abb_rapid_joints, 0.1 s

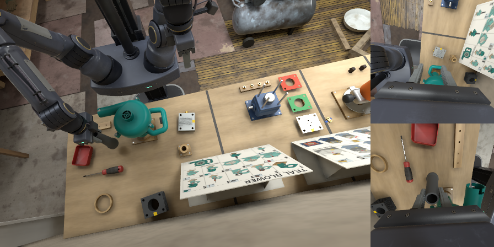R joints -18 26 -7 104 -20 56 -66, 421 -145 190, 0 0 -100, -100 0 0, 32. L joints 22 -8 31 96 -16 95 -79, 306 268 402, 0 0 -100, 100 5 0, 46. Torso joints 525. Base. Camera 714 242 888, -36 -3 -93, 19 98 -10
T_ROB_R: MoveAbsJ [-18.0,26.1,-6.7,104.4,-19.5,56.0,-66.1], vmax, fine, tool0;
T_ROB_R: g_MoveTo 32.5;
T_ROB_L: MoveAbsJ [21.9,-8.1,31.1,95.9,-16.0,94.7,-78.7], vmax, fine, tool0;
T_ROB_L: g_MoveTo 45.8;
Set_torso [524.9];
Set_base [0.0,0.0,0.0];

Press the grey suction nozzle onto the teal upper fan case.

T_ROB_R: MoveAbsJ [-19.8,21.9,-5.6,100.0,-18.4,65.2,-66.6], vmax, fine, tool0;
T_ROB_R: g_MoveTo 22.9;
Set_base [0.2,0.2,0.0];
